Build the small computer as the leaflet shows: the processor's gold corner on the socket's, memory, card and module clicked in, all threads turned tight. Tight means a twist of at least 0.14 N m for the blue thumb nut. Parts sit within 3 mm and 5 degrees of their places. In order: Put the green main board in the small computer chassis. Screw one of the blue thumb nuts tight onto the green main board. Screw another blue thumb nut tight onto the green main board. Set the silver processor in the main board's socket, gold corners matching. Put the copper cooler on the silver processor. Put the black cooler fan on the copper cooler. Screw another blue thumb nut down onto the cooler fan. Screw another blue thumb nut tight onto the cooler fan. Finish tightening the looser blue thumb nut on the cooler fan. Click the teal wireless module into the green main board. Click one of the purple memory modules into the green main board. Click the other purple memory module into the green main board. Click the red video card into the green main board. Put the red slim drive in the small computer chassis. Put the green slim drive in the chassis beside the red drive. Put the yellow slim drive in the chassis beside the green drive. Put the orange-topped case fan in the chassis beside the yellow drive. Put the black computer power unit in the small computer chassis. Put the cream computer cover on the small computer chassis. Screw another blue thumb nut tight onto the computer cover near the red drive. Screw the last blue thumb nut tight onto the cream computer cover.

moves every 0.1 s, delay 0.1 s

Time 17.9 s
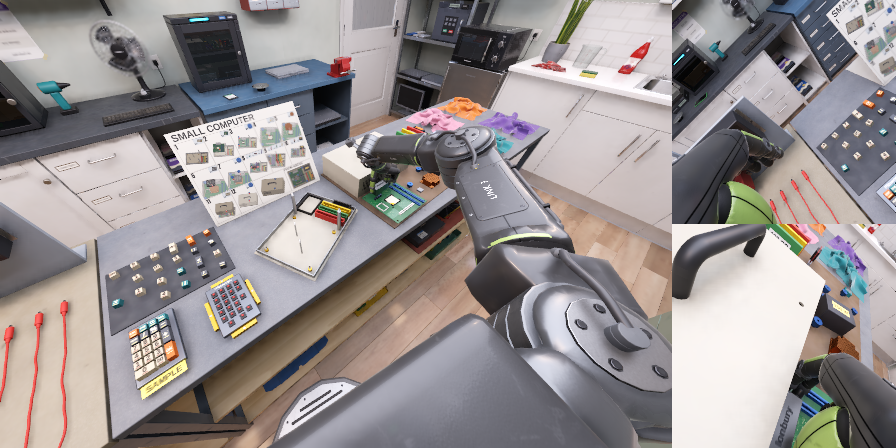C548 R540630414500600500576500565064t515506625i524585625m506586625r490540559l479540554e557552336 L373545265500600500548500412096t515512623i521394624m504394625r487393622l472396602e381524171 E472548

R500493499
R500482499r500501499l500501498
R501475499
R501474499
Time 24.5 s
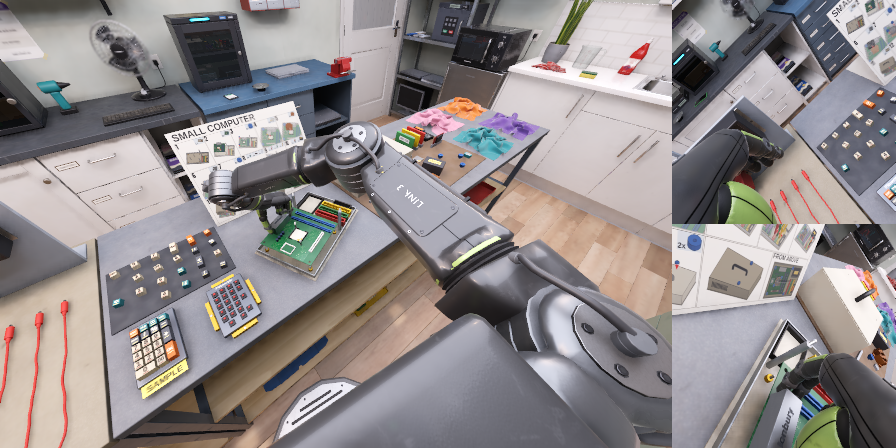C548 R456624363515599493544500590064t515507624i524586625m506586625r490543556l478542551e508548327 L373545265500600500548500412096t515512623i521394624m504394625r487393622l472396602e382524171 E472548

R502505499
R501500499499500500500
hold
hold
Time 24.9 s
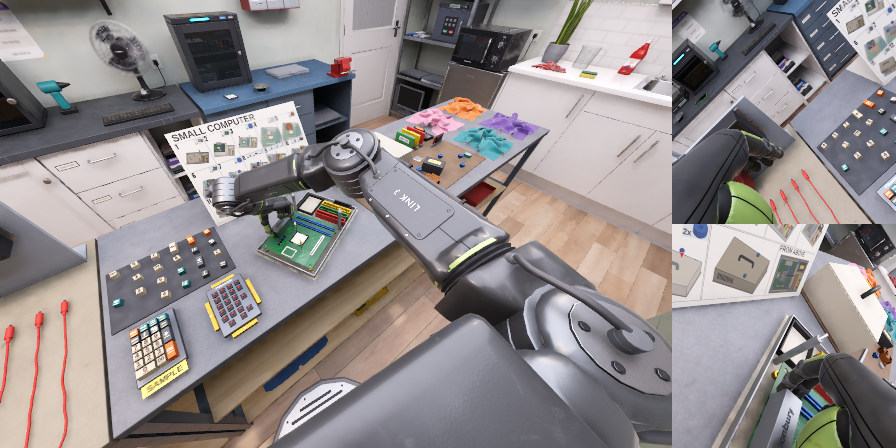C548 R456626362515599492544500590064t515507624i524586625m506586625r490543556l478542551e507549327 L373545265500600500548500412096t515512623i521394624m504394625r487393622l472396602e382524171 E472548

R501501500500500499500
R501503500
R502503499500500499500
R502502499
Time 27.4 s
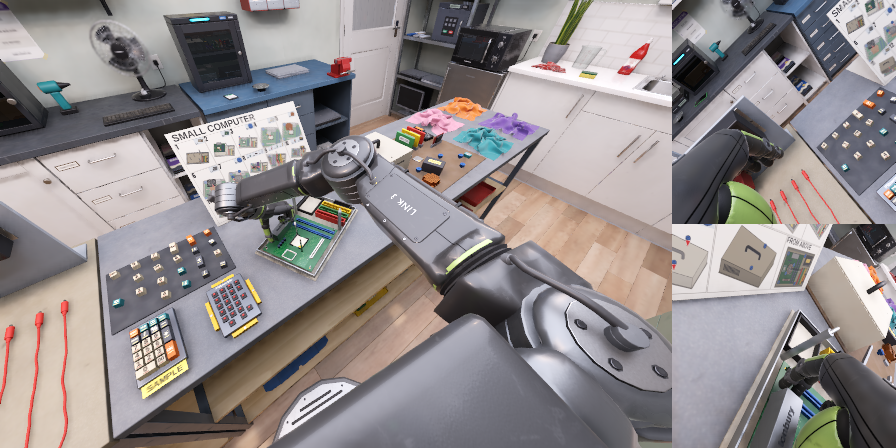C548 R456630362515599492545500589080t515499624i524594625m506594626r490541563l478540557e506551327 L373545265500600500548500412096t515512623i521394624m504394625r487393622l472396602e382524171 E472548

R507472502r500500502
R521469509l501500501
R532473514500499501500r500499501
R524484510
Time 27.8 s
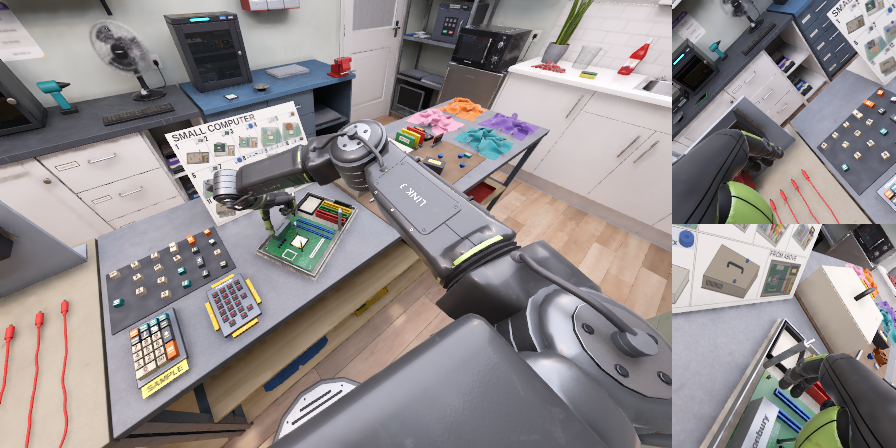C548 R462619365514599493544500590080t515499624i524594625m506594626r490541565l479540559e516542331 L373546265500600500548500412096t515512623i521394624m504394625r487393622l472396602e382524172 E472548

hold
R501499499
hold
R502497500t500506500i499494500m500494500
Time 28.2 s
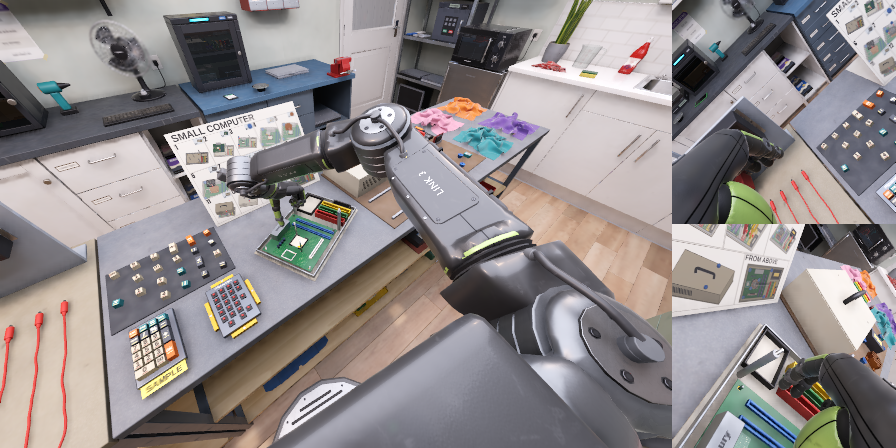C548 R465617367514599493544501590080t515499624i524594625m506594626r490540566l479540559e518541331 L373546265500600500548500412096t515512623i521394624m504394625r487393622l472396602e381524171 E472548

R509488503t500512500i499488500m500488500e506491501
R518480507501500501500t500512500i500488500m500488500e516483503
R532484514501499502500t500511500i500488500m500488500
R544494520t500510500i500489500m500489500
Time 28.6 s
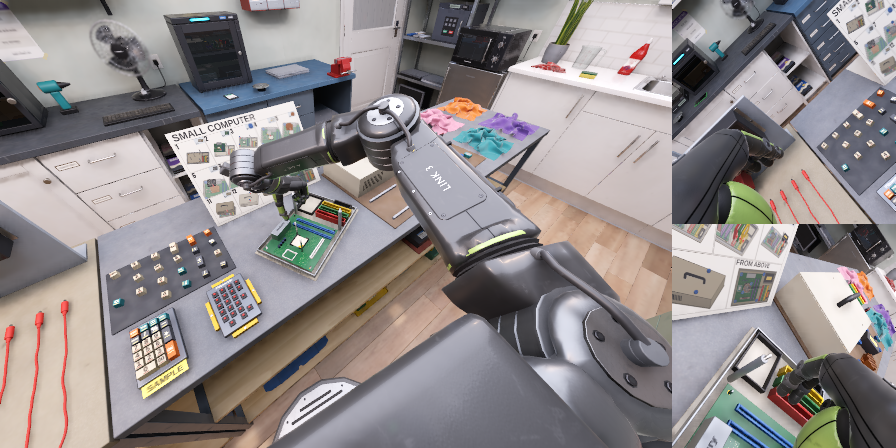C548 R470612369513599494543500590056t515511625i524582625m506582626r490540566l479540559e526536333 L373546265500600500548500412096t515512623i521394624m504394625r487393622l472396602e382524171 E472548

R549499522500498501500t500509500i500495500m500494500
R550499523501498502500t500502500i500496500m500495500
R548499522501499502500t500503500i500498500m500498500
R549499522501499502500i500497499m500497499
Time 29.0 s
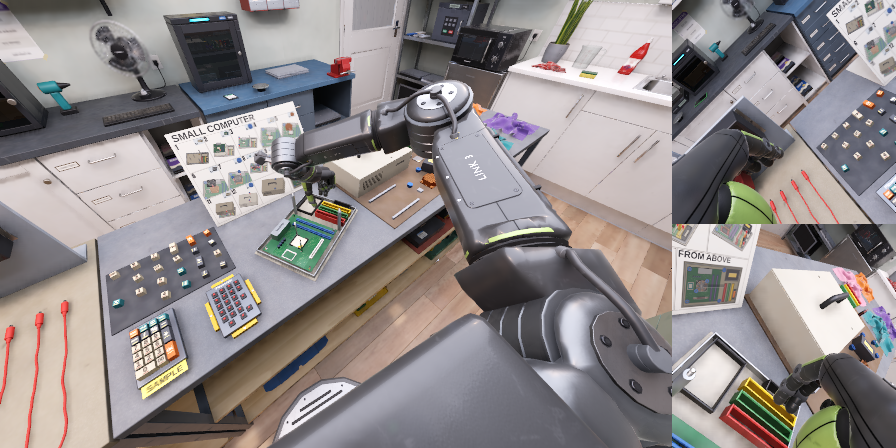C548 R491611379511599495541500591039t515519625i524574625m506573626r490540566l479540559e546534335 L373546265500600500548500412096t515512623i521394624m504394625r487393622l472396602e381524171 E472548

R549498522t500508498i500495499m500496498r500500498l500500499
R549499522501499501500t500501500i500500501m500501500r500500501l500499501
R550499522501498502500i500501501m500502501r500500501
R549499522501498502500m500502501
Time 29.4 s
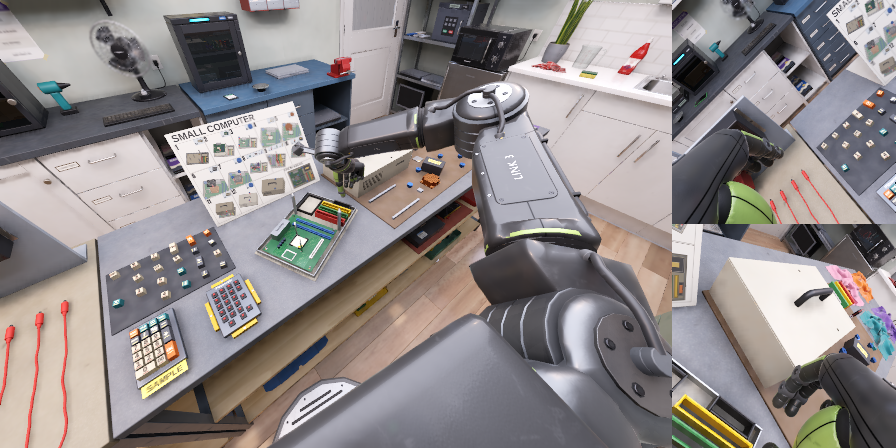C548 R512611389509600496539501592033t515523624i524571626m506571625r490540566l479539559e564535333 L373546265500600501548500412096t515512623i521394624m504394625r487393622l472396602e381524171 E472548

R549499522501499502500e534511491
R549499522501499502500
R549499522501499502500
R548498522501498501500
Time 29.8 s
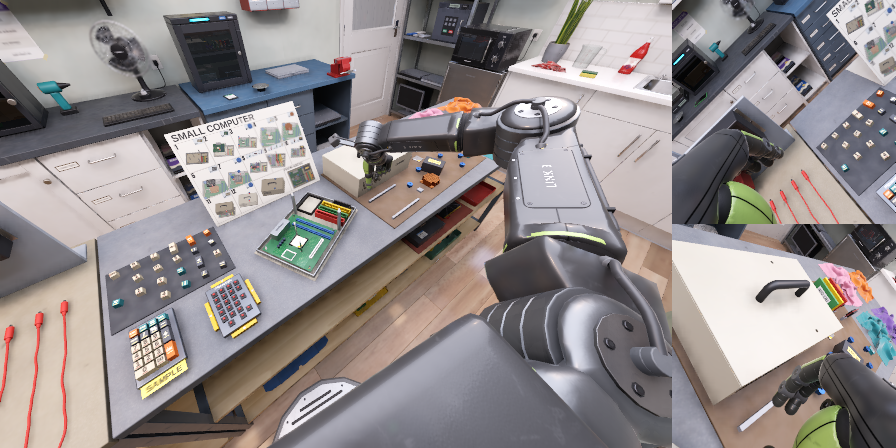C548 R534611399505600497537501593036t515521625i524572626m506572625r490540566l479539560e578539329 L372545265500600500548500412096t515512623i521394624m504394625r487393622l472396602e381524171 E472548

R548499522501498501500
R548499522502499502500
R548499521502499502500
R549499521
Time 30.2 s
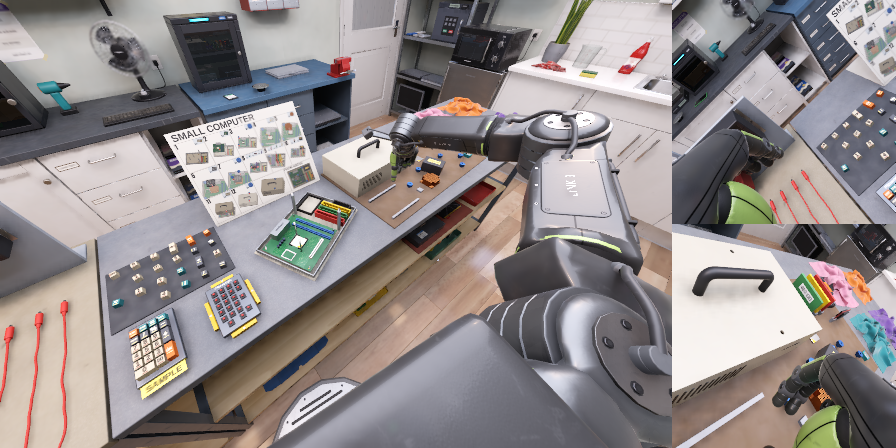C548 R555611410503600498535501594036t515521625i524572626m506572625r490540566l479539560e586542325 L372545265500600500548500412096t515512623i521394624m504394625r487393622l472396602e381524171 E472548

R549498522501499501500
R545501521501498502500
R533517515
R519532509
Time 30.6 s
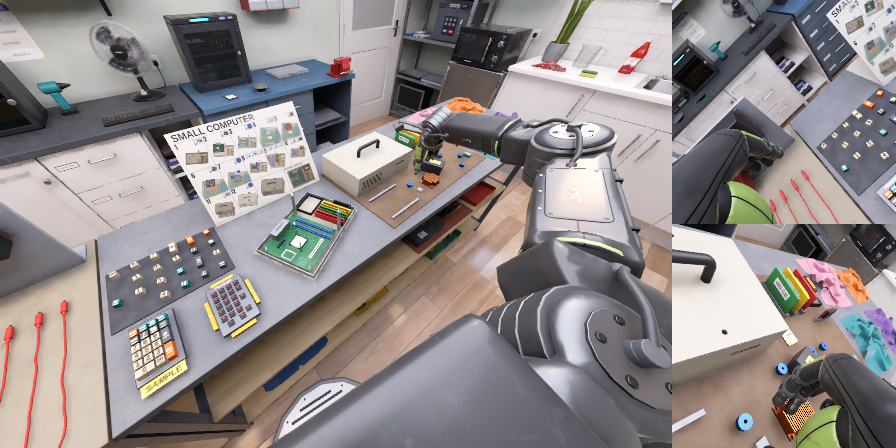C548 R575612419501600499533501594036t515521625i524572626m506572625r490540566l479539560e586546325 L372545265500600500548500412096t515512623i521394624m504394625r487393622l472396602e381524171 E472548

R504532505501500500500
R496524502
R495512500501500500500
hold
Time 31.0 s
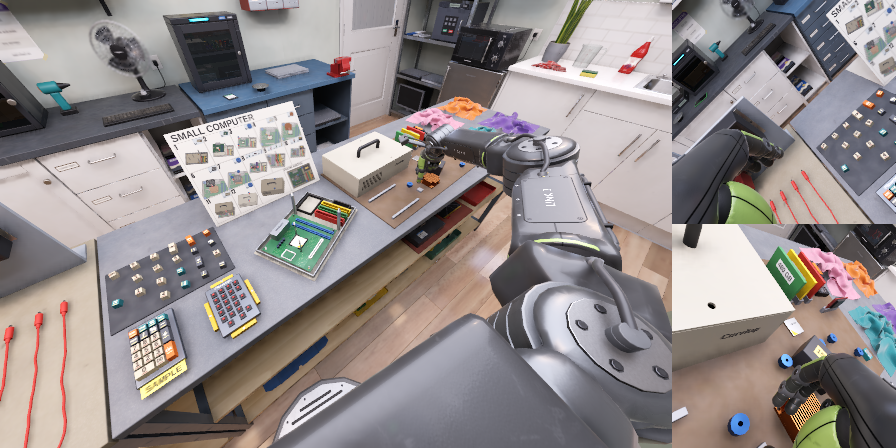C548 R577625421500600499533501594036t515521625i524572626m506572625r490540566l479539560e582552327 L372545265500600500548500412096t515512623i521394624m504394625r487393622l472396602e381524171 E472548

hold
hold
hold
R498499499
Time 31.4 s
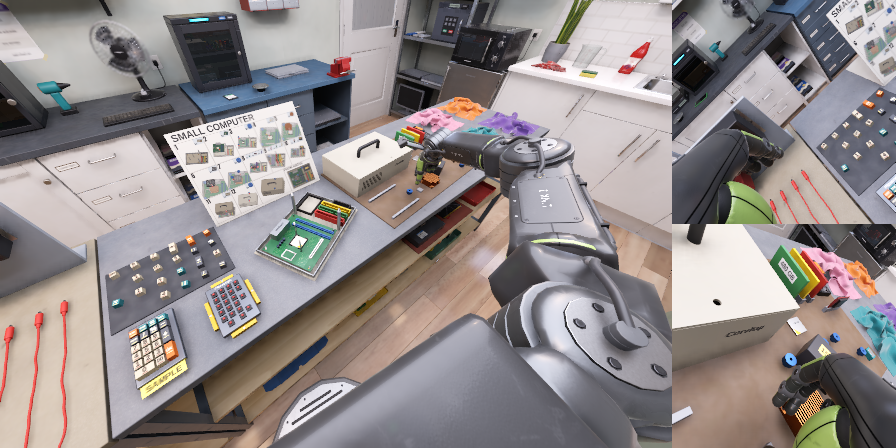C548 R577625422500600500533500594036t515521625i524572626m506572625r490540566l479539560e582552327 L372545265500600500548500412096t515512623i521394624m504394625r487393622l472396602e381524171 E472548

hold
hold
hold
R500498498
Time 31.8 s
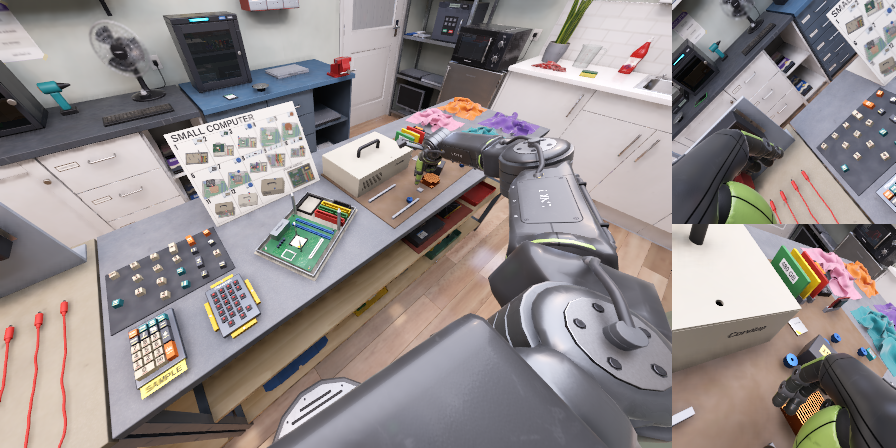C548 R576626422501600500533500594036t515521625i524572626m506572625r490540566l479539560e582552327 L372545265500600500548500412096t515512623i521394624m504394625r487393622l472396602e381524171 E472548

R499497496500503500500e500495500
R498496492500509500500e501491499
R496495488500513500500
R496494485500516500500
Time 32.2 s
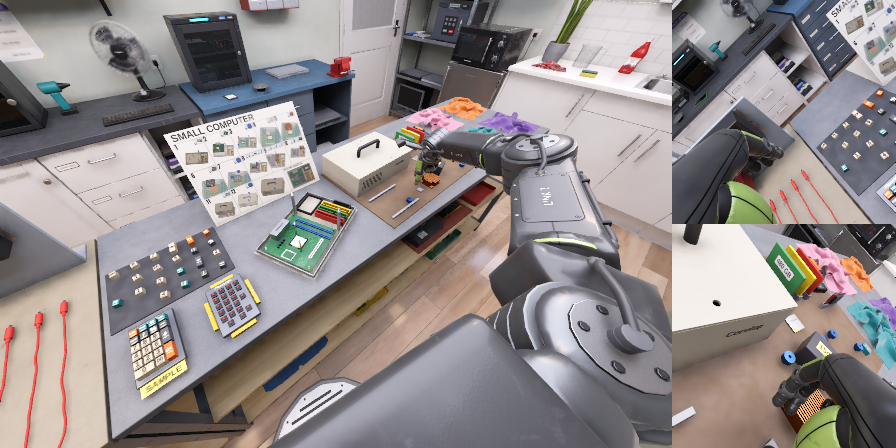C548 R576625419500600500541500591036t515521625i524572626m506572625r490540566l479539560e583549327 L372545265500600500548500412096t515512623i521394624m504394625r487393622l472396602e381524171 E472548

R496494483500518500500
R496494483500519500500e503498498
R496494484500519500500
R496494484500518500500
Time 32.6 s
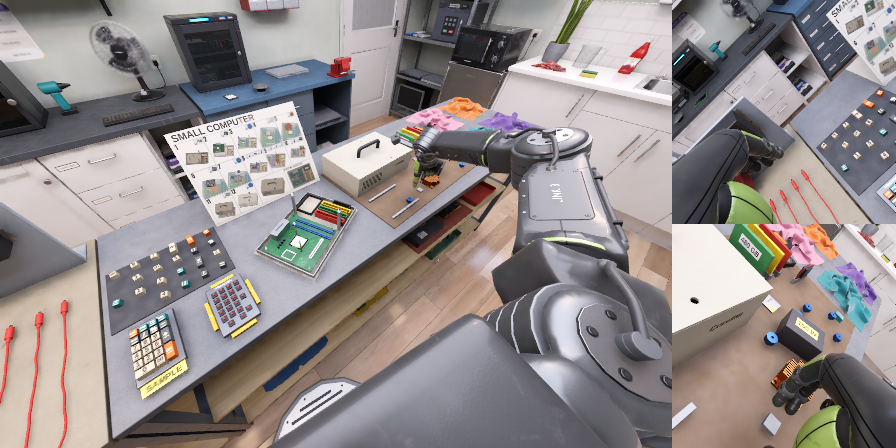C548 R574623413500600500564499576036t515521625i524572626m506572625r490540566l479539560e584547326 L372546265500600500548500412096t515512623i521394624m504394625r487393622l472396602e381524171 E472548

R495494484500518500500
R496495484499518500500
R496495484499518500500
R496495484500518500500
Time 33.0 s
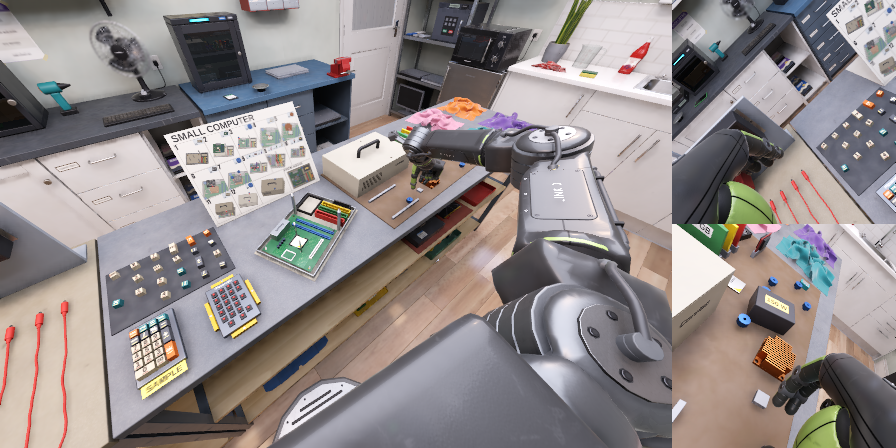C548 R572621406501600500583499556036t515521625i524572626m506572625r490540566l479539560e583546327 L372546265500600500548500412096t515512623i521394624m504394625r487393622l472396602e381524171 E472548

R495496484500518500500
R496497484499518500500
R496497483499518500500
R496497484500518500500
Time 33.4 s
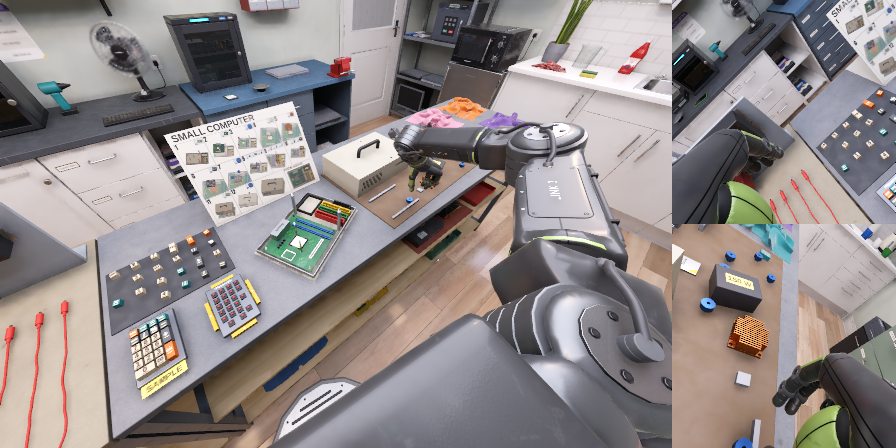C548 R570619399501600500595499530036t515521625i524572626m506572625r490540566l479539560e580546328 L372546265500600500548500412096t515512623i521394624m504394625r487393622l472396602e381524171 E472548

R496497484500518500500
R496498484499518500500
R496498484499518500500
R496498484500518500500
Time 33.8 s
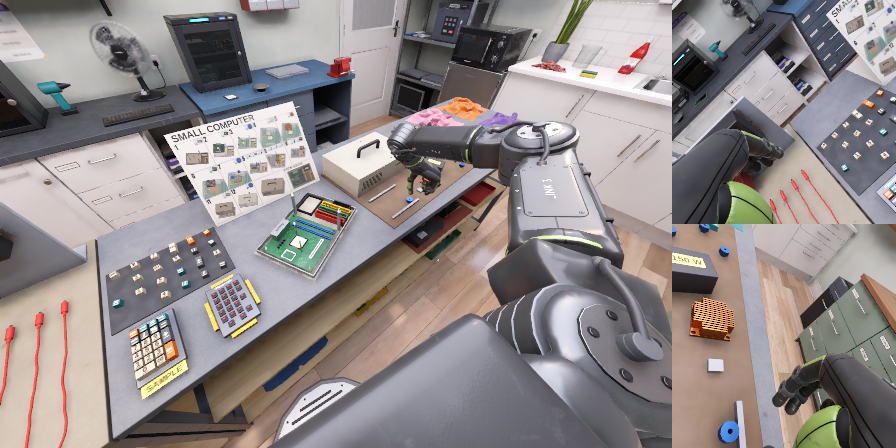C548 R568619392501600500600499503036t515521625i524572626m506572625r490540566l479539560e578546329 L372546265500600500548500412096t515512623i521394624m504394625r487393622l472396602e381524171 E472548

R496498484500518500500e494497502
R496498484500518501500e495497502
R497498486500516501500e496498502
R498499489499512500500e497501501
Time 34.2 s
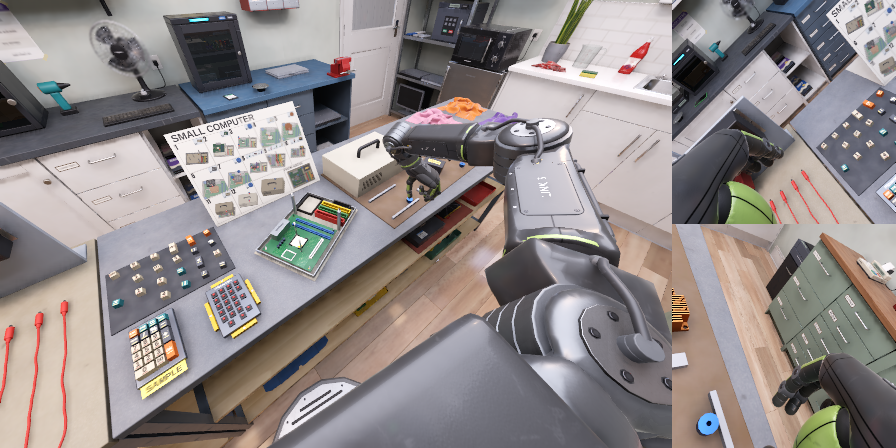C548 R566618386501600500597500475036t515521625i524572626m506572625r490540566l479539560e577545330 L372545265500600500548500412096t515512623i521394624m504394625r487393622l472396602e381524171 E472548

R499499493499507500500
hold
hold
hold
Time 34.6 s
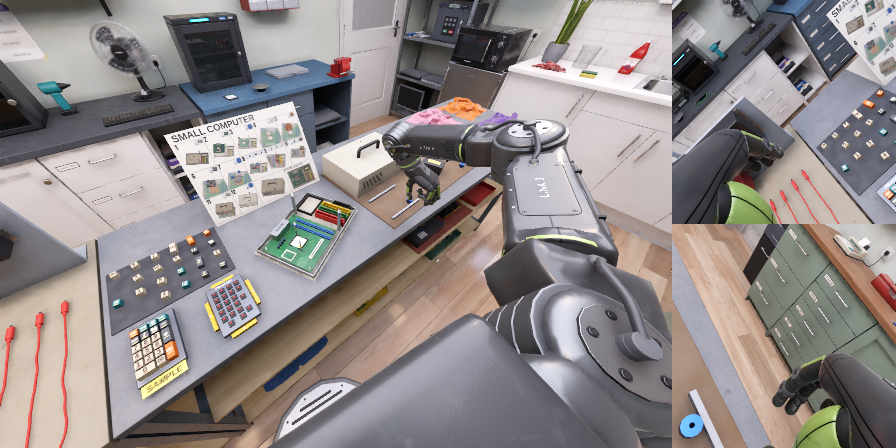C548 R566618383501600499594499466036t515521625i524572626m506572625r490540566l479539560e576546330 L372546265500600500548500412096t515512623i521394624m504394625r487393622l472396602e381524171 E472548

hold
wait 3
R501499499 B500496503
B502486510
B504472520
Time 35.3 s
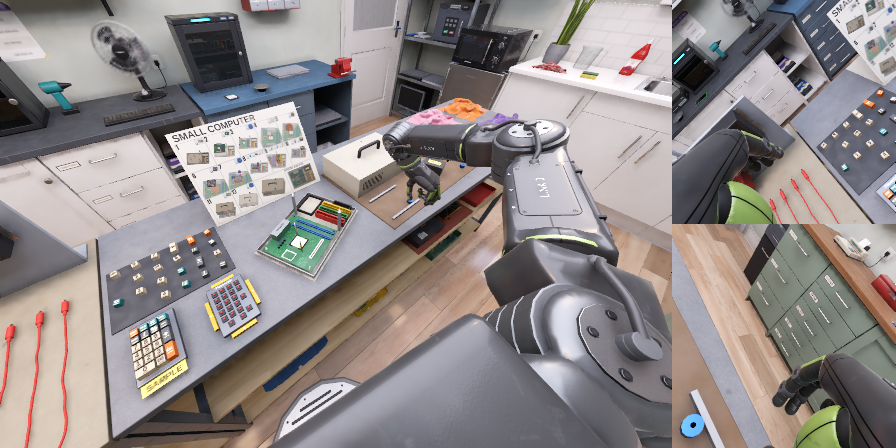C548 R567618384501600500594499466036t515521625i524572626m506572625r490540566l479539560e578546331 L373546265501600501548500412096t515512623i521394624m504394625r487393622l472396602e382524172 E472548

B505461529
B506454534
B507452535
B507456532
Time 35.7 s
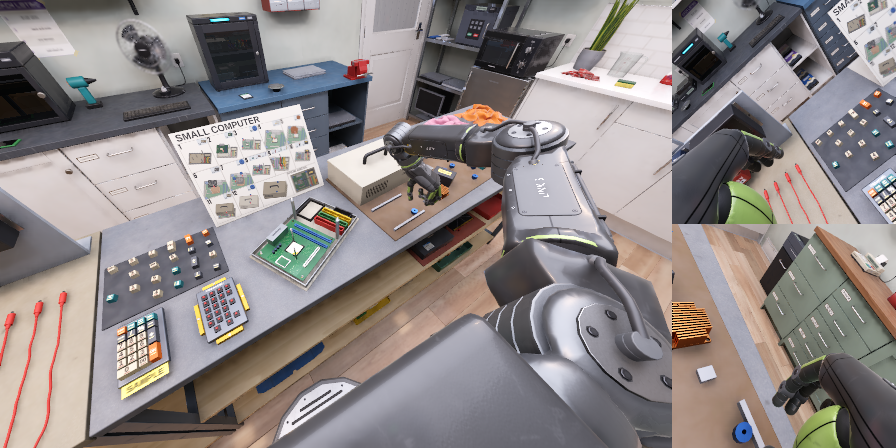C548 R566619384500600499594499466036t515521625i524572626m506572625r490540566l479539560e576546330 L373545265500600500548500412096t515512623i521394624m504394625r487393622l472396602e380523172 E472548

B505467525
B503481515
hold
hold
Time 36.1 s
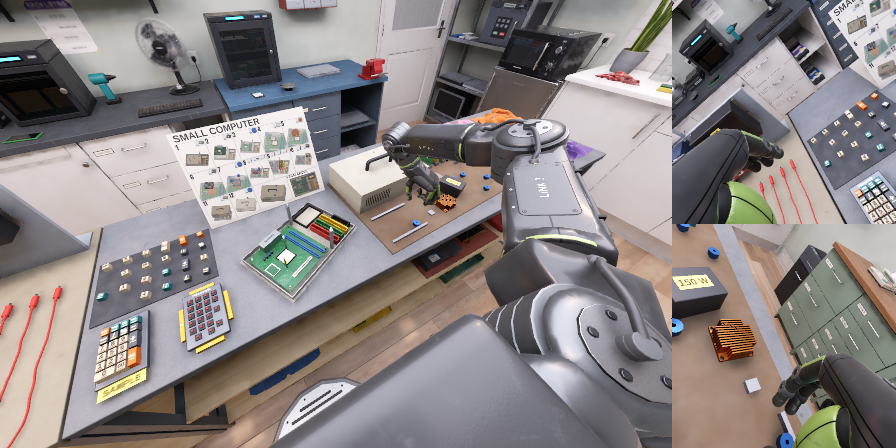C548 R565619383501600499594499467036t515521625i524572626m506572625r490540566l479539560e575545329 L371545264500600500548500412096t515512623i521394624m504394625r487393622l472396602e379525170 E472548

hold
hold
hold
hold
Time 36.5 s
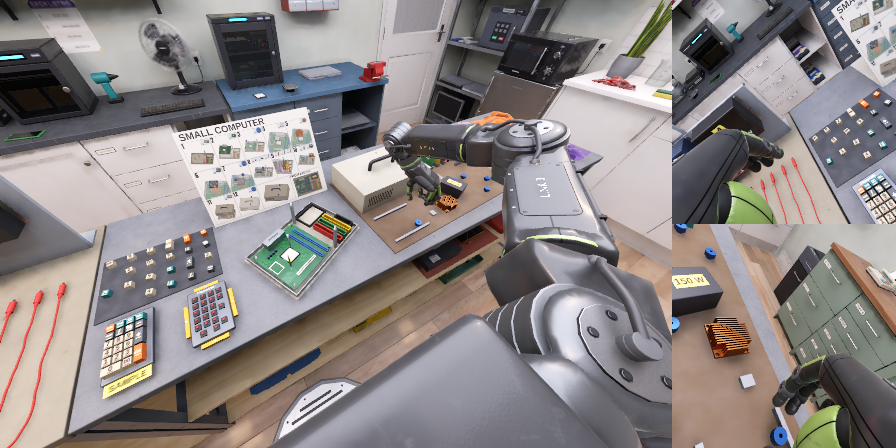C548 R566618384501600499594499467036t515521625i524572626m506572625r490540566l479539560e577546330 L373546265500600500548500412096t515512623i521394624m504394625r487393622l472396602e381524172 E472548

hold
hold
hold
R498499494500506500500t500502500i500499500m500498500
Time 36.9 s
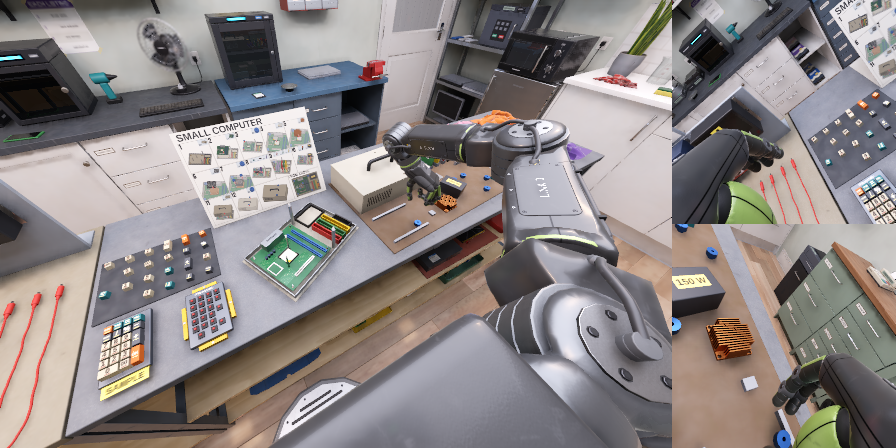C548 R566619383501600499594499467036t515521625i524572626m506572625r490540566l479539560e576546330 L372546265500600500548500412096t515512623i521394624m504394625r487393622l472396602e381524171 E472548

R497500489500512500500
R497500486500515500500m500499500
R497500485500517500500
R496501484500518500500
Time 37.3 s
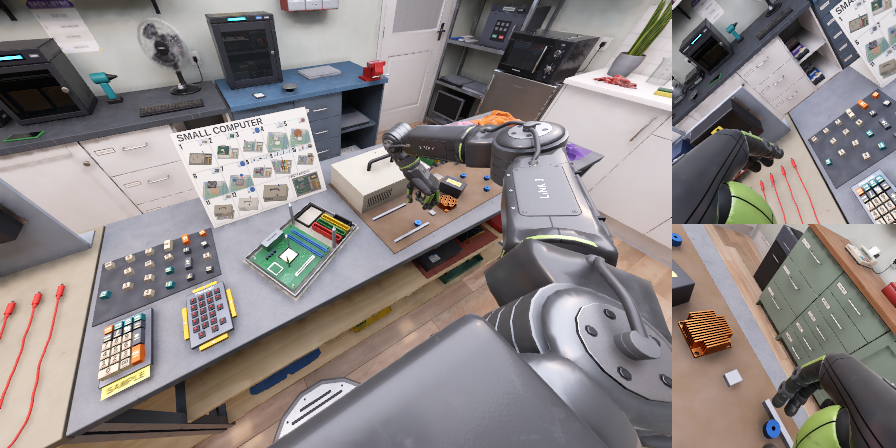C548 R564619378501600499585499447033t515523625i524571626m506571625r490540566l479539560e577547330 L372546265500600500548500412096t515512623i521394624m504394625r487393622l472396602e381524171 E472548

R496500484500518500500
R496500484500518500500
R495501484500518500500
R496502484500518500500
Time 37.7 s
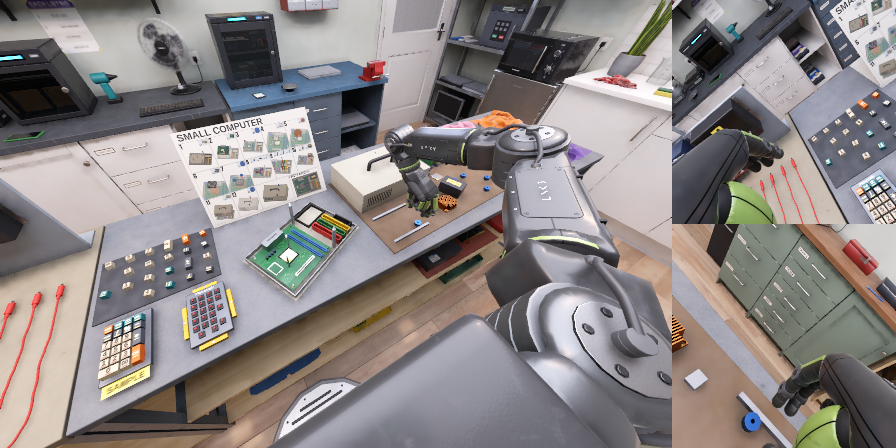C548 R562619372501600500567499425033t515523625i524571626m506571625r490540566l479539560e578548329 L372546265500600500548500412096t515512623i521394624m504394625r487393622l472396602e381524171 E472548

R498504486500516500500
R501511493500511501500
R504516498500505501500
R504511500
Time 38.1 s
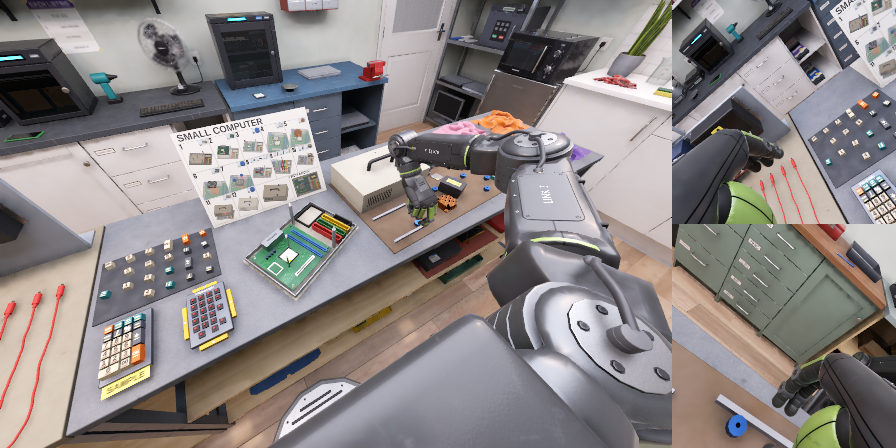C548 R562624368501600500553499415033t515523625i524571626m506571625r490540566l479539560e579551329 L372546265500600500548500412096t515512623i521394624m504394625r487393622l472396602e381524171 E472548

R502503500500500500500
hold
hold
R509508504
R517517509
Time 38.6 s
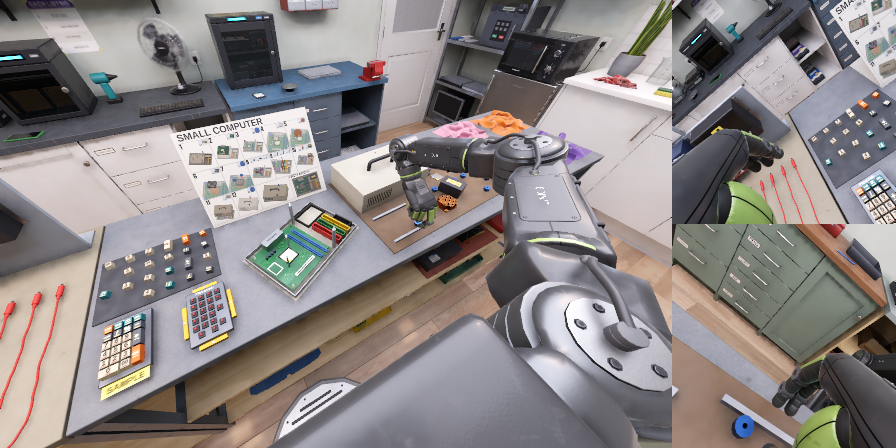C548 R563626369501600500553499415033t515523625i524571626m506571625r490540566l479539560e579552329 L372546265500600500548500412096t515512623i521394624m504394625r487393622l472396602e381524171 E472548

R513519507
R505515503
R501507500
hold
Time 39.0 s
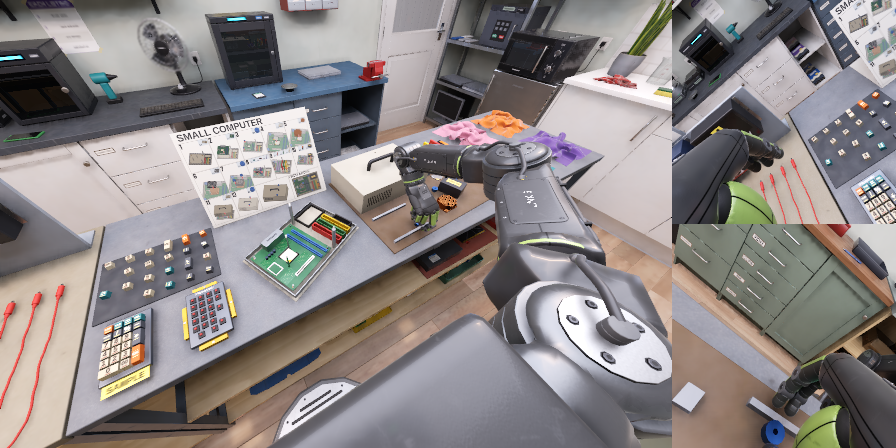C548 R568633371501600499553499415033t515523625i524571626m506571625r490540566l479539560e576555330 L372546265500600500548500412096t515512623i521394624m504394625r487393622l472396602e381524171 E472548

hold
hold
Rt500505500i500494500m500495500
hold
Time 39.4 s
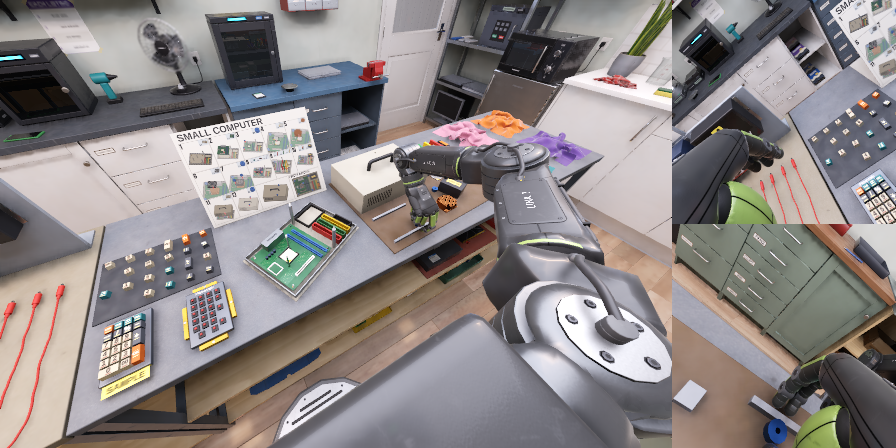C548 R568633371501600500553499415032t515523625i524571626m506571625r490540566l479539560e576555330 L372546265500600500548500412096t515512623i521394624m504394625r487393622l472396602e381524171 E472548

Rt500505500i500494500m500495500
Rt500502500i500499500m500500499
Rt500505499i500496499m500497499r500500499l500501499
Rt501510497i499493498m500495498r500500497l501501498
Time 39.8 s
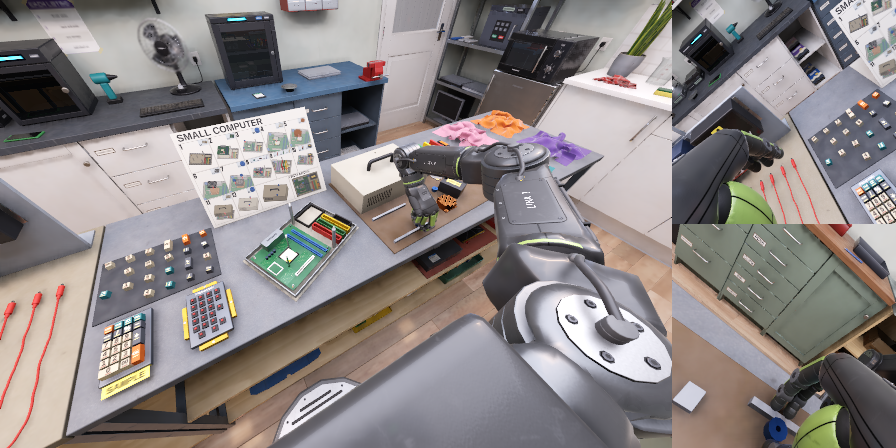C548 R568633371501600500553499415026t515527625i524568626m506568625r490540566l479539560e576555330 L372546265500600500548500412096t515512623i521394624m504394625r487393622l472396602e381524171 E472548

Rt501515496i499490497m500492498l501500497
Rt501515496i498490497m499492497r500500497l501500497
R500500499i499489497m499492497r500500497
Rt500513496i499490497r500500497l501500498
